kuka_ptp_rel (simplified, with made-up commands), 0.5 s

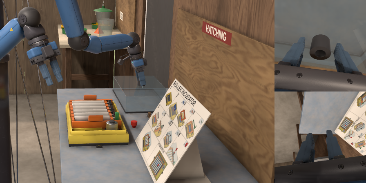R joints -11 -8 138 0 -104 29, 428 -148 303, 44 8 -90, 25 94 21, 29. L joints 75 12 81 7 -80 -28, 230 672 106, 17 18 -97, -74 68 0, 64. Torso joints 827. Base. Camera 1508 -1223 710, -54 79 -28, 82 58 5

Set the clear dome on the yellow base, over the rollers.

R: PTP_REL {A1 -0.08, A2 0.04, A3 -0.04, A4 -0.05, A5 -0.02, A6 0.05}
L: PTP_REL {A1 -0.17, A2 -0.09, A3 0.05, A4 -0.27, A5 0.34, A6 0.11}
L: GRIP(29.8)
